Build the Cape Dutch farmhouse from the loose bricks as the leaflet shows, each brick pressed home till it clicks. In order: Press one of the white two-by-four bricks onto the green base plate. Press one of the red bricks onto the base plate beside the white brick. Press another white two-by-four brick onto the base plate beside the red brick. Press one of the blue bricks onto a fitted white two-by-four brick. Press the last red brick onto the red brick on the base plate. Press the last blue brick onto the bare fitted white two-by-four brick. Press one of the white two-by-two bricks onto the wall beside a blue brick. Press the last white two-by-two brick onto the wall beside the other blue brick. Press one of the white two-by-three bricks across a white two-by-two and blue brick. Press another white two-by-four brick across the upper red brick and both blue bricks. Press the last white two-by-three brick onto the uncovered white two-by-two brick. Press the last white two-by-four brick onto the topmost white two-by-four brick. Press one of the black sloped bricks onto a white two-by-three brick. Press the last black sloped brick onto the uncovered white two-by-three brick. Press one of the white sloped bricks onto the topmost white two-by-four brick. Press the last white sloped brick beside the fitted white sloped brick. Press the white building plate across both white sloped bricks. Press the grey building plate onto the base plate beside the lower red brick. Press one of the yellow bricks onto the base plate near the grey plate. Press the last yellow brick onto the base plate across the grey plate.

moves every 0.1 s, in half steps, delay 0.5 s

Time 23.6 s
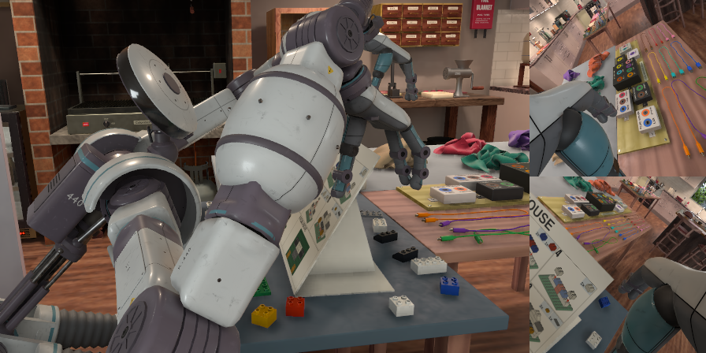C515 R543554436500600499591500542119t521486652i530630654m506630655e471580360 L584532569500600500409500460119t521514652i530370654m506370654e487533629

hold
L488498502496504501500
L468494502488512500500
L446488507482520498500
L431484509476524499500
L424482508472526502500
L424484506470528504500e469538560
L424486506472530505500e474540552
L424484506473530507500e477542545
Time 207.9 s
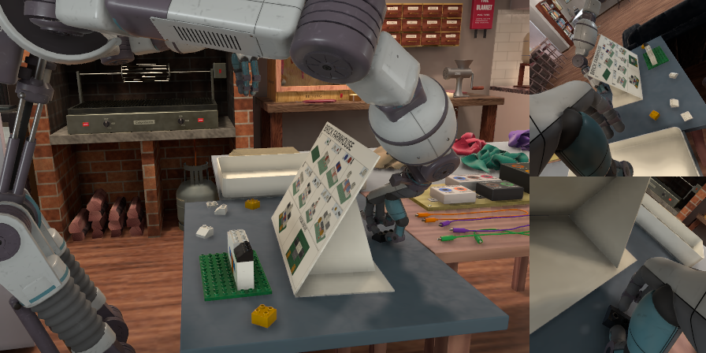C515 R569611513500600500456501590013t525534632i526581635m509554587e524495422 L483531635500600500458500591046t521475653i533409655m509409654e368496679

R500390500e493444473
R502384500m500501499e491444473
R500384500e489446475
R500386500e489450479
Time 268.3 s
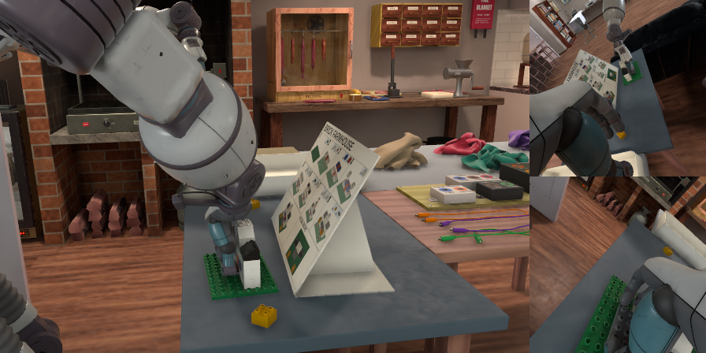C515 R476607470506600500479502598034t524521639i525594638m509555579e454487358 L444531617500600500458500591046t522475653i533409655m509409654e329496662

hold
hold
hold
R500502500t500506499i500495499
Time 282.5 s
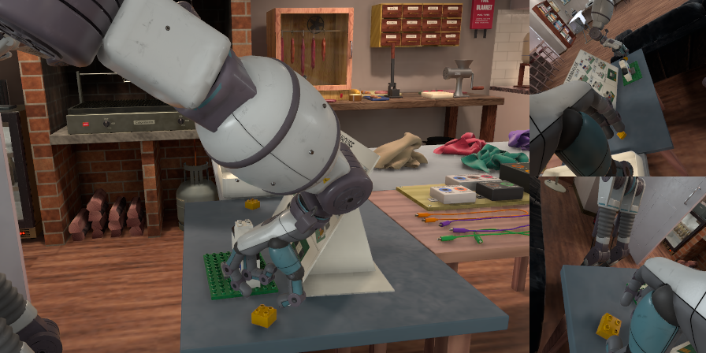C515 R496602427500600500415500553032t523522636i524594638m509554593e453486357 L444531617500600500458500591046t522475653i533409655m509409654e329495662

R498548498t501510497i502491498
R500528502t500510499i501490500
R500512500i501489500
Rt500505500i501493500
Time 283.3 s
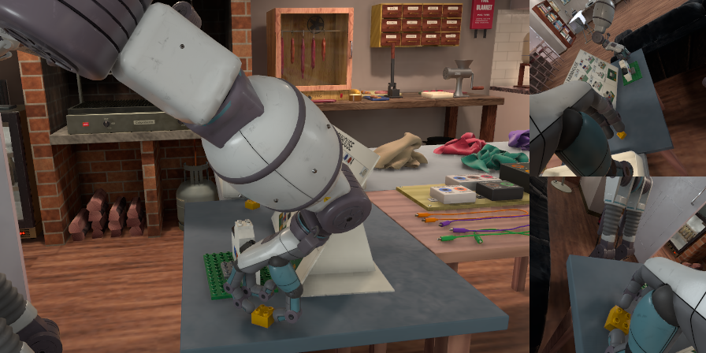C515 R496610427500600500413500550018t524531633i526585635m509554593e456489360 L444531617500600500458500591046t522475653i533409655m509409654e329495662

Rt501513496i502486495m500500496
Rm500500496
R500496500m500500496
R498480502495504495500m500500496
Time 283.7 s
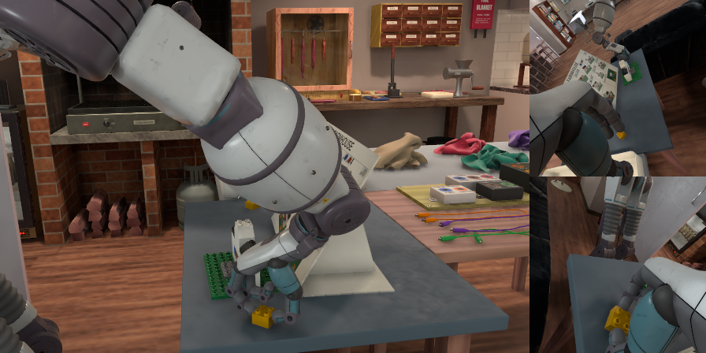C515 R496610427500600500413500550016t524531633i526580635m509554592e456489360 L444531617500600500458500591046t522475653i533409655m509409654e329495662

R497462504490508485500e474474473
R487450508482516472500i503486493m500500496e459468461
R474450515475524463500
R459464529471530461500m500501497
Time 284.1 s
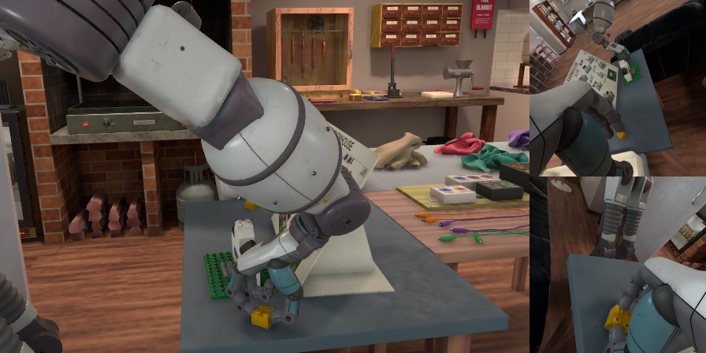C515 R496611427500600500413500550013t525534633i526580635m509554587e456489360 L444531617500600500458500591046t522475653i533409655m509409654e329495662

R447480543471534463500
R432488553474540473500
R423488558482546482500t501512495m500501498
R425488560500550496500
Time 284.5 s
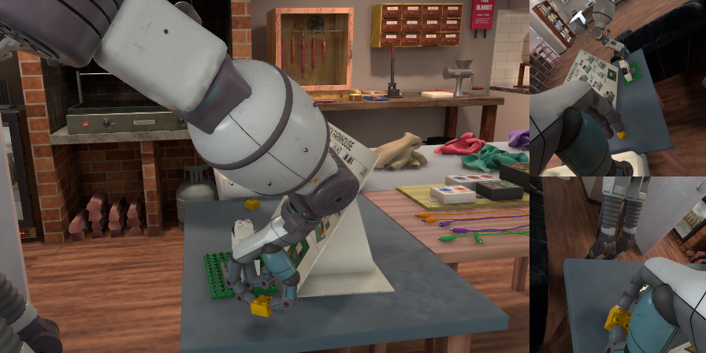C515 R495604427510599493417513554013t525534633i526580636m509554583e451485355 L444531617500600500458500591046t522475653i533409655m509409654e329496662

R437490560519548510500
R471498556536542518500
R502508552545536521500
R521522542551530520500
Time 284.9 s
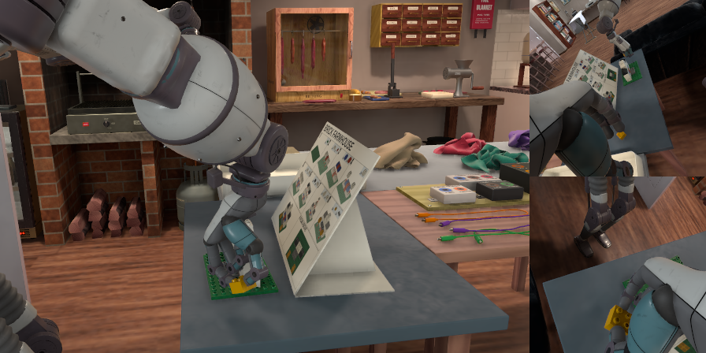C515 R485598434530590468439544566013t525534633i527580636m509555580e446483351 L444531617500600500458500591046t522475653i533409655m509409654e328495662

R526532529550528516500
R520538514537520507500e494506497
R513534504518510502500
R506522501508504499500
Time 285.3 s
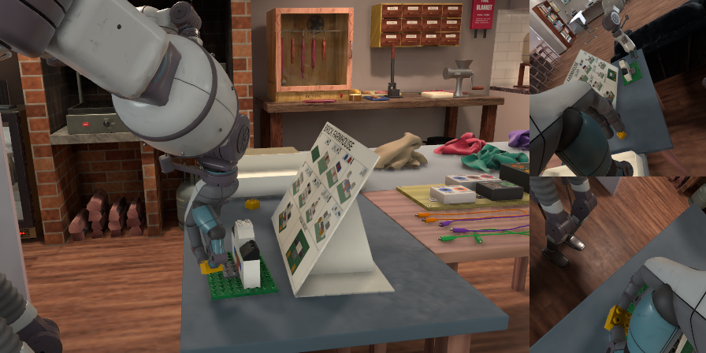C515 R473596445518592465461540583013t525534633i527580636m509555578e445484350 L444531617500600500458500591046t522475653i533409655m509409654e329495662

hold
hold
R502500498500500500500
hold
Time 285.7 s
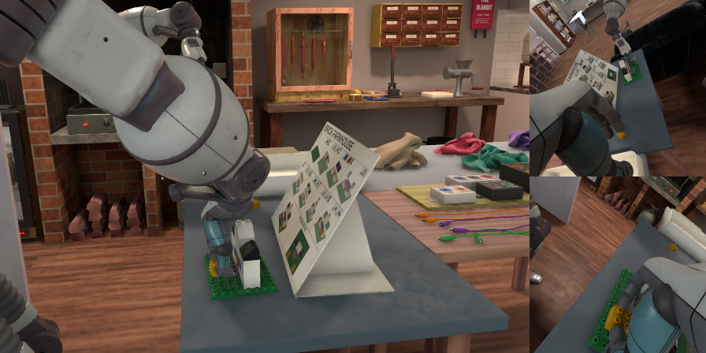C515 R475602455501600496478504597013t525534633i527580636m509555578e443485349 L444531617500600500458500591046t522475653i533409655m509409654e329495662

hold
hold
R493504495502502502500
R489506489504504501500
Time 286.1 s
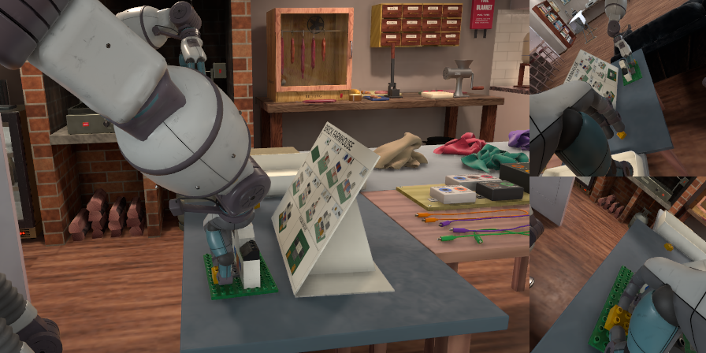C515 R476605455502600499479501598013t525534633i527580636m509555578e443486349 L444531617500600500458500591046t522475653i533409655m509409654e329495662

R491512489
R496514497
R500518500
R502516500
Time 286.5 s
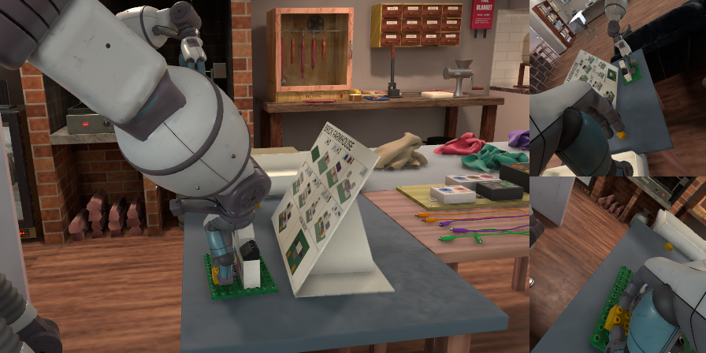C515 R476605455501600500479501598013t525534633i527580636m509555578e443486349 L444531617500600500458500591046t522475653i533409655m509409654e329495662

R502518500
R500522500
R500518498
hold
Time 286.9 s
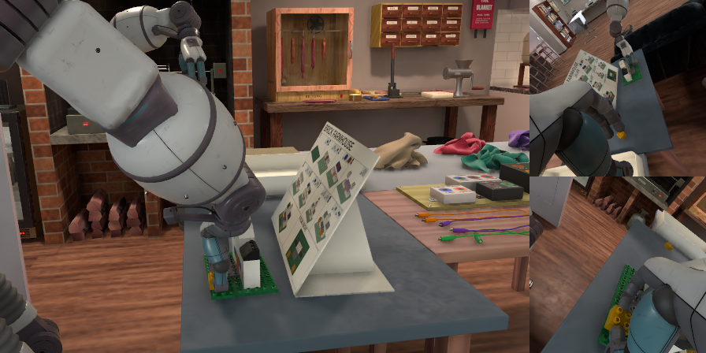C515 R474608454501600501481499598013t525534633i527580636m509555578e442486348 L444531617500600500458500591046t522475653i533409655m509409654e329495662

hold
hold
R500508500t500509497i501488496
R500502500t500503499i500496499
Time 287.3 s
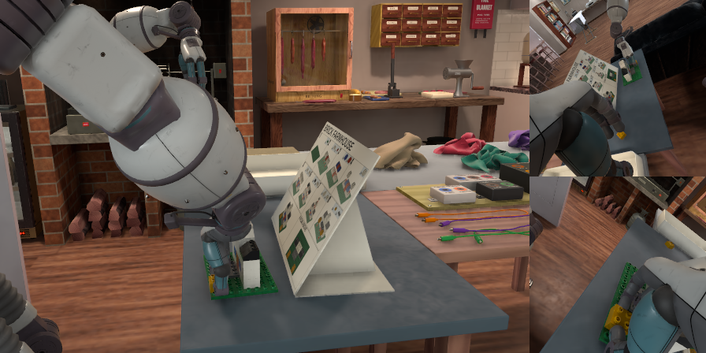C515 R474609454501600501481499598013t525534632i527580635m509555578e443487349 L444531617500600500458500591046t522475653i533409655m509409654e329495662

R500500500t500499500i501500500
R502500502i500501500
Rt500498500
R500500500i500501500
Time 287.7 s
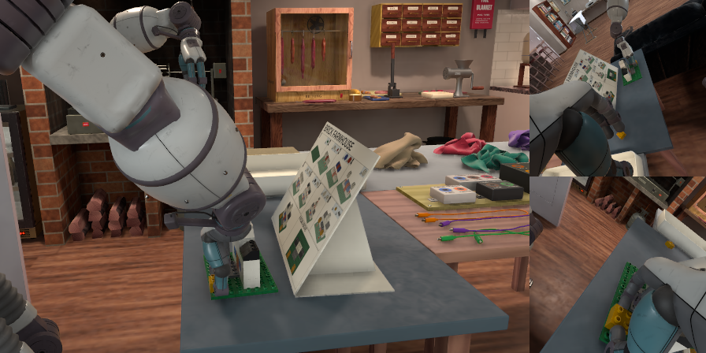C515 R474610454501600501481499598013t525534632i527581635m509555578e443487349 L444531617500600500458500591046t522475653i533409655m509409654e329496662

Rt500497500i500503500
R500498500t500492501i499508499m500499504
R500492500t499489504i498512501m500499507
R500484500t499492505i498510503m500501509
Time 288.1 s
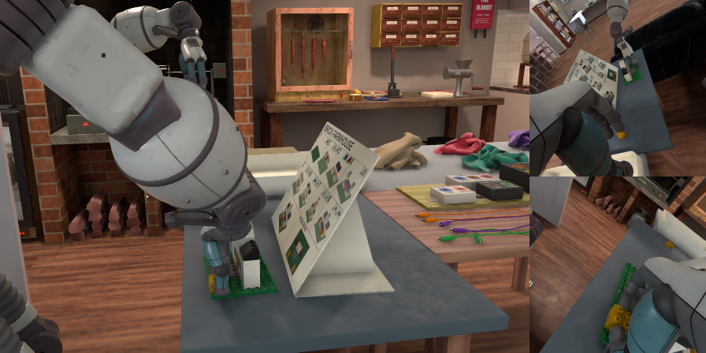C515 R474609454501600501481499598015t525533632i527582635m509555578e443487349 L444531617500600500458500591046t522475653i533409655m509409654e329496662

R499470504496496500500t499497502i498505503m500500508
R496458517492488499500t500500501m500500507
R488456548481474494500m500499505
R477464577473462491500e580500563
R474476598468454488500e613500597
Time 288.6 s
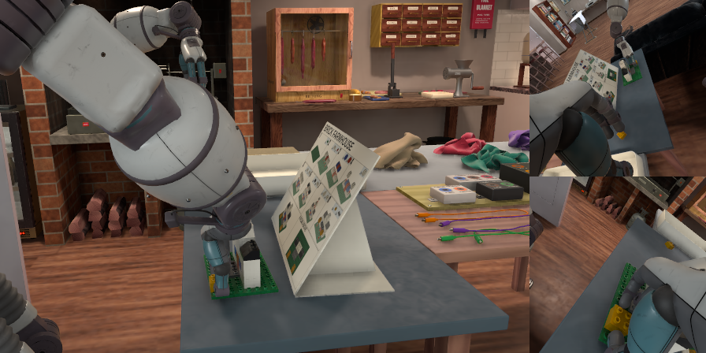C515 R474609454501600501481499598026t525525634i526590635m509554582e443487349 L444531617500600500458500591046t522475653i533409655m509409654e329495662

R473488604468452486500e624502620
R467498609472450483500m500500501e622508638
R465500609476450483500e612512653
R465498611480448482500e601508663
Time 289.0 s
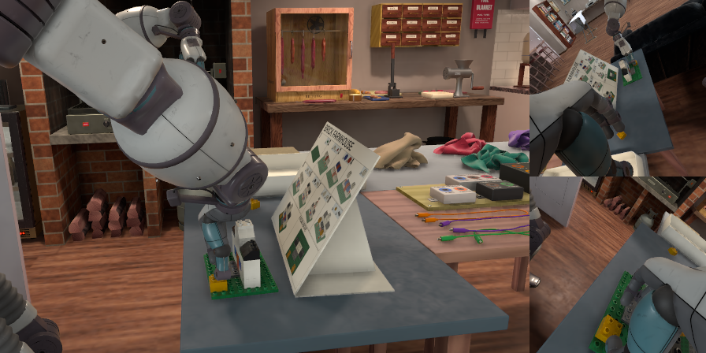C515 R473601457503600495472505596032t524522637i524595638m509554591e444486350 L444531617500600500458500591046t522475653i533409655m509409654e329495662

R470500613484446482500e588506668
R482502615488444483500e571504664
R498500615492444487500e554500655
R514500611497444492500e537496638
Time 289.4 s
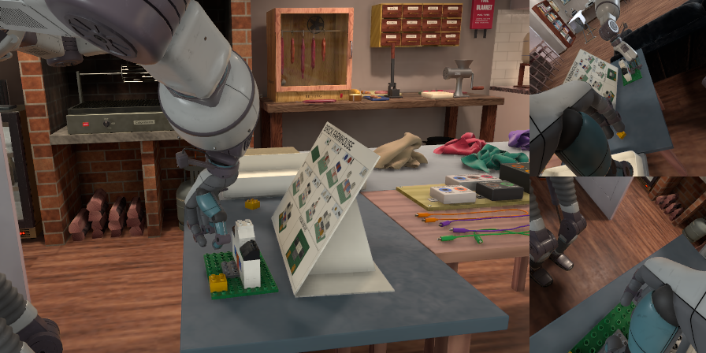C515 R468598477518596477444529578032t524522637i524595638m509554592e468486373 L444531617500600500458500591046t522475653i533409655m509409654e329496662

R525500606500444498500
R537496604500444504500
R541498604501446510500
R543500603502446514500
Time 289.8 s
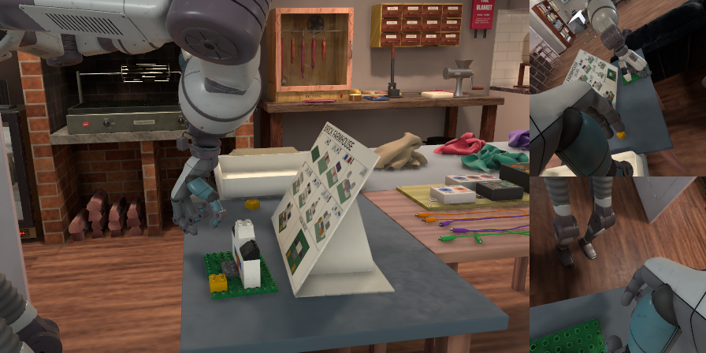C515 R464598497537590475427545551032t524522637i524595638m509554593e487488407 L444531617500600500458500591046t522475653i533409655m509409654e329496662

R545502603500444518500
R545502603497446523500e495520605
R543504603493448525500e489524618
R541506602489448526500e480532631
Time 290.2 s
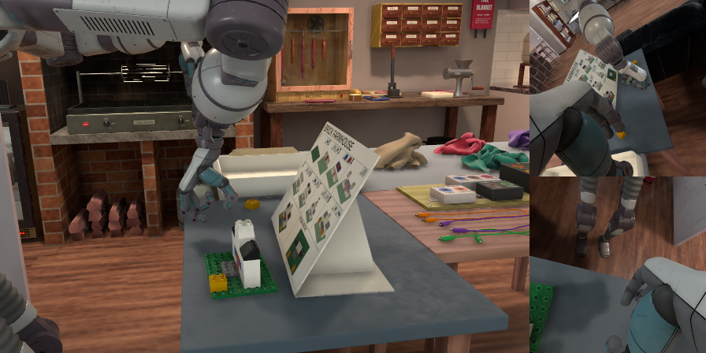C515 R469597524548588493413548513032t524522637i524595638m509554593e493487433 L444531617500600500458500591046t522475653i533409655m509409654e329496662

R537510600487448526500e469538643
R534512595485452524500e456538651
R531512587483458522500e442536652
R522518566484464516500
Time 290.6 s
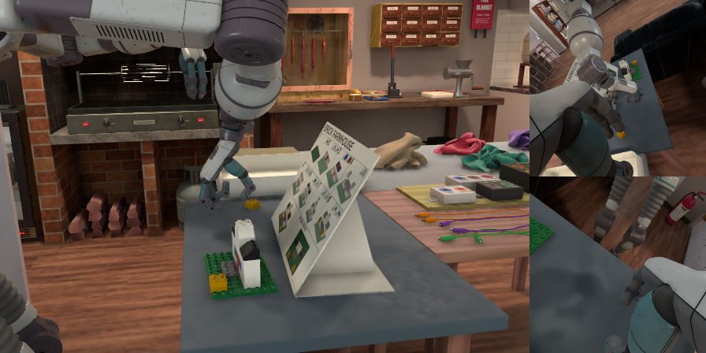C515 R478598546535593508409536477032t524522637i524595638m509554593e493490453 L444531617500600500458500591046t522475653i533409655m509409654e329496662

R516524546487472512500
R509518523493484505500
R505508505496494499500
hold
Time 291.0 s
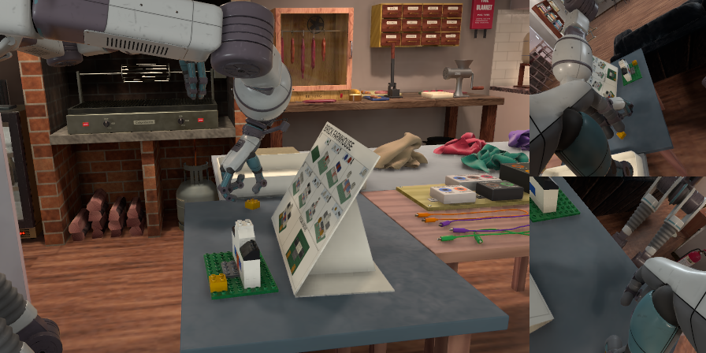C515 R485599566511599508419514443032t524522637i524595638m509554593e487498482 L444531617500600500458500591046t522475653i533409655m509409654e329496662

hold
hold
hold
R502520502t500501498i501498498
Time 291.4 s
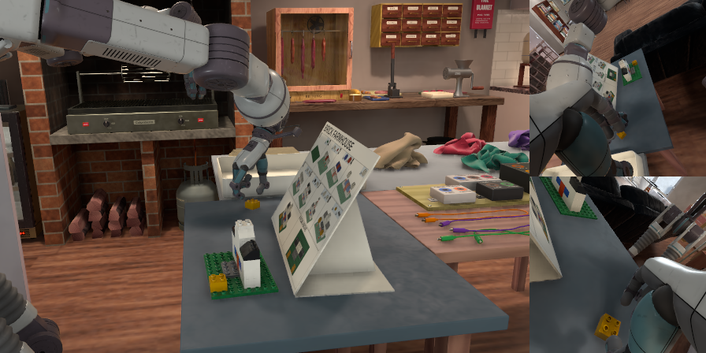C515 R488603577498600500431499428032t524522637i524595638m509554593e476505504 L444531617500600500458500591046t522475653i533409655m509409654e329496662

R504538501500498500500t500505496i501495497
R502542500t500508497i501492498e483538508
R502526502t500510498i501490499e488530501
R500514500t500508500i501489500
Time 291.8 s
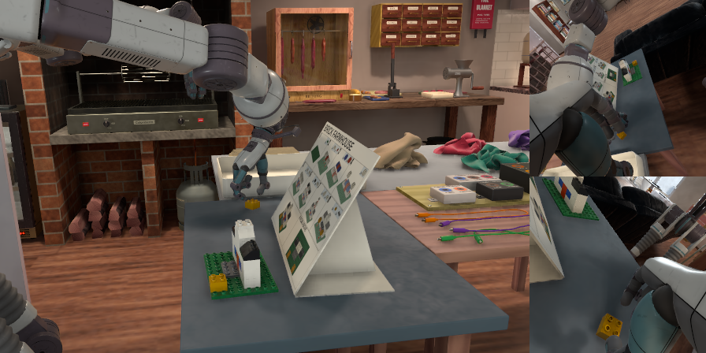C515 R488603576500600500431500427032t524522637i524595638m509554593e475505504 L444531617500600500458500591046t522475653i533409655m509409654e329496662

Ri501489500
Rt500505500i501495500
Rt501500498i501497498m500500499
Rt501505496i502493495m500499496
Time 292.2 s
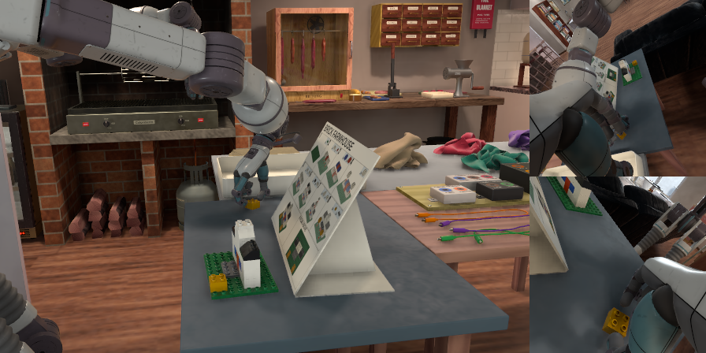C515 R489609577500600500432499427025t524526634i525590635m509554593e473510506 L444531617500600500458500591046t522475653i533409655m509409654e329496662

Rt501510495i502488493
Ri502489495m500500496
Rt501512496i502486495m500500496
R500496500m500500496
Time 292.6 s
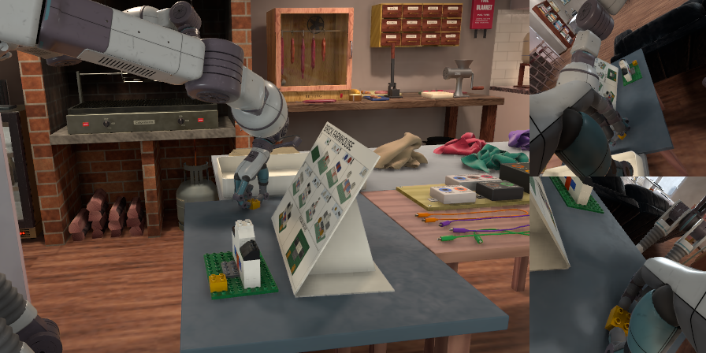C515 R489610577500600500432500427014t524532634i526580636m509554593e472512506 L444531617500600500458500591046t522475653i533409655m509409654e329495662

R500480498i502485494m500500496
R499460492500502500500m500500496
R497446474500520500500
R492444455500538500500m500500496e551470411
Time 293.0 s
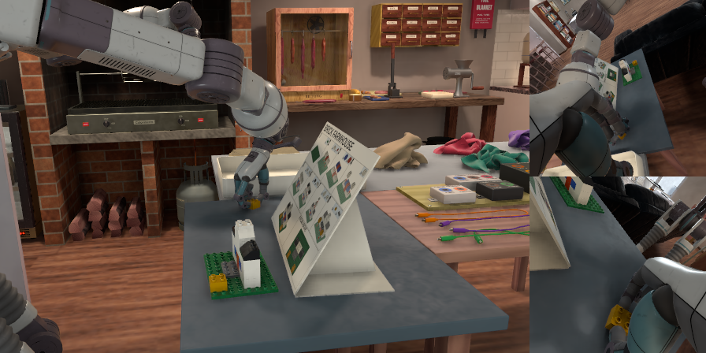C515 R489611577500600500432500427013t525534633i526580635m509553589e472512506 L444531617500600500458500591046t522475653i533409655m509409654e329496662

R490454435500552502500e556476384
R486464423500558504500e552484369
R486476417500560504500m500502498e545492359
R484480417500558504500e535494357
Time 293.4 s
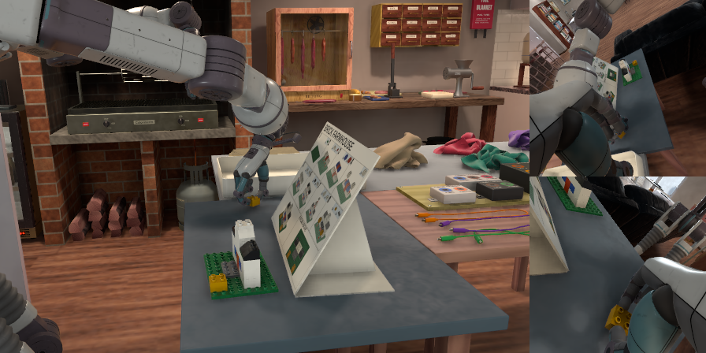C515 R489607576500600500432500427013t525534633i526580636m509554584e474509503 L444531617500600500458500591046t522475653i533409655m509409654e329496662

R484482417500558504500e524494356
R483482415500558504500e516492353
R483482415500560502500e506492352
R483482415500560502500e498490351
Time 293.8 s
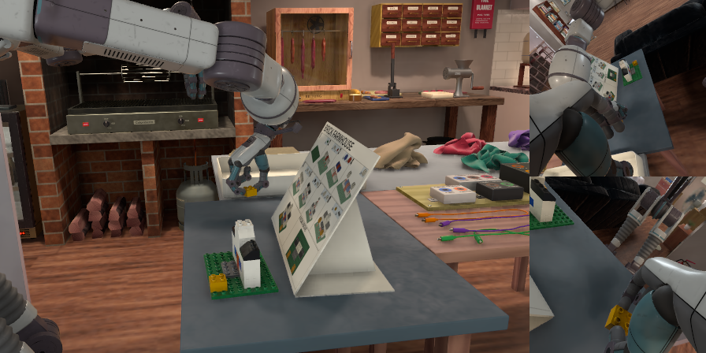C515 R486597564501600500412501453013t525534633i526580636m509554580e485504482 L444531617500600500458500591046t522475653i533409655m509409654e328495662

R485482415502558504500e490486352
R483486415502558504500e480486353
R483484415500558502500e472482356
R483482415500558502500e462478360
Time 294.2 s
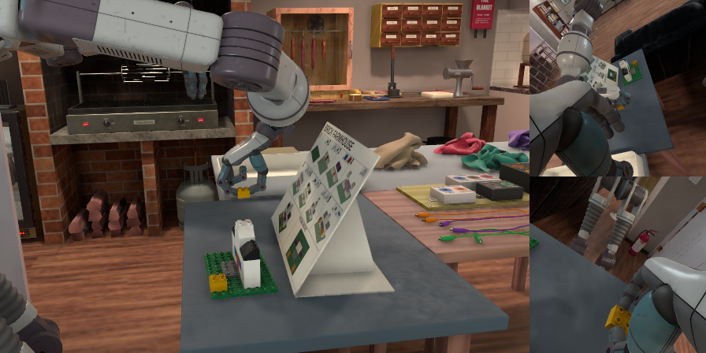C515 R483593548501600500400501492014t525534633i526580636m509556579e491502453 L444531617500600500458500591046t522475653i533409655m509409654e328495662

R483484415502558502500e455478363
R483482415502558502500e447474366
R483482415500558502500e442474372
R484484417500558502500e434474377
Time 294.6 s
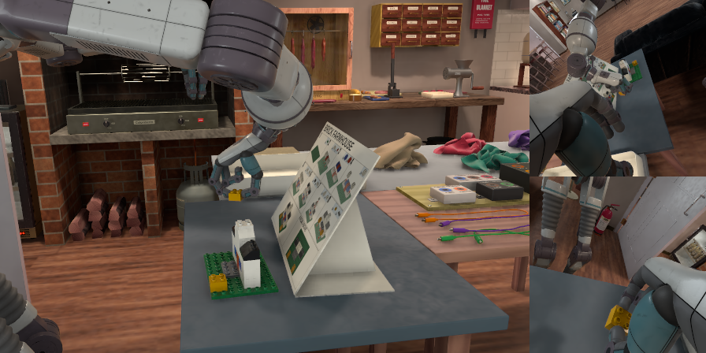C515 R479590531501600500406501534014t525534633i526580636m509556579e489499423 L444531617500600500458500591046t522475653i533409655m509409654e328496662

R484486417502556500500e427472386
R482492418502556500500
R482510420500550500500
R483534426500542502500
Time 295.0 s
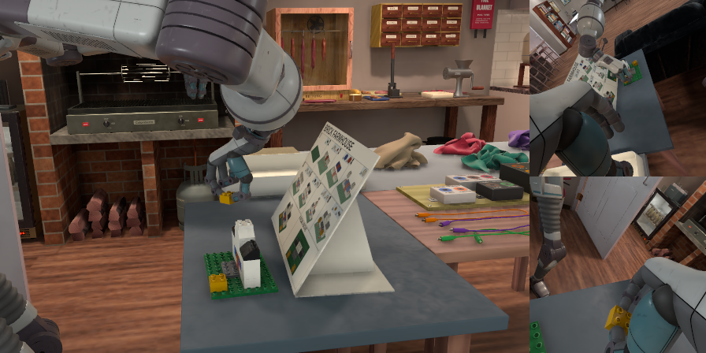C515 R476586513501600500428501569014t525534633i526580635m509556579e481494395 L444531617500600500458500591046t522475653i533409655m509409654e328495662

R489560445500524500500
R496578468500508500500
R499578488 L502502502
R500566498e514518516
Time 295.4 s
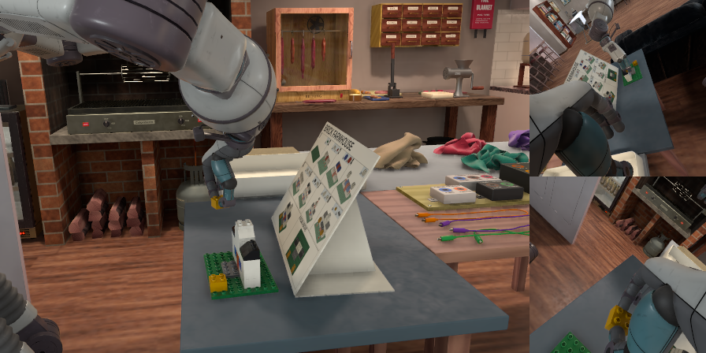C515 R472583496502600500462500592014t525534633i526580635m509556579e466488371 L444531617500600500458500591046t522475653i533409655m509409654e328495662

R500550500e514512516
R500536500
R500518498
R500506498
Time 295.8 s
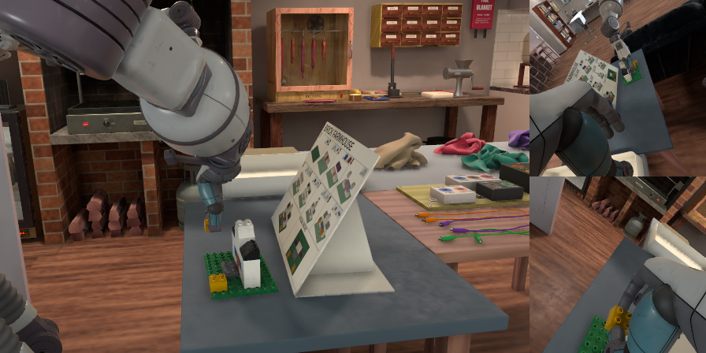C515 R469594484501600500481500598014t525534633i526580635m509556579e457490361 L444531617500600500458500591046t522475653i533409655m509409654e328496662

R500500500
hold
hold
hold
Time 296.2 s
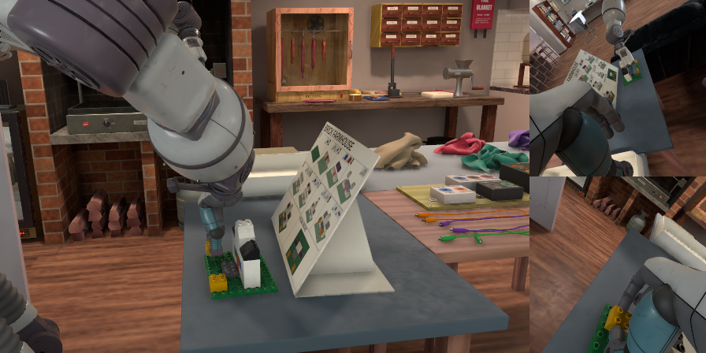C515 R469605484501600500480500598014t525534633i526580635m509556579e459493364 L444531617500600500458500591046t522475653i533409655m509409654e329495662

R495502505502502500500
R491506507506502499500
R493510505
R498512502
R500514500
R500516500
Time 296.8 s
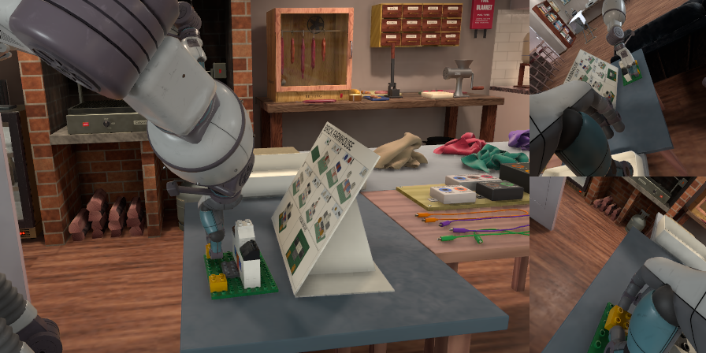C515 R469606484501600500480500598014t525534633i526580635m509556579e459494364 L444531617500600500458500591046t522475653i533409655m509409654e329495662

R500518500
R498522498
R500520498
hold
